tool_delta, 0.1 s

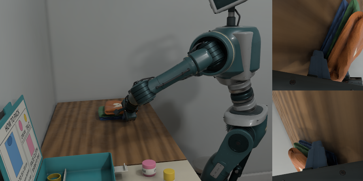R -89 557 1828, -80 60 -5, 60 80 4, 0. L -82 561 1630, -29 67 68, -25 -74 62, 0. Base. Camera 579, -1 24 97, 100 3 0

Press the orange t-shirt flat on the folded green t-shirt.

R494501499501498500500 L497501501499499500501 B500500500
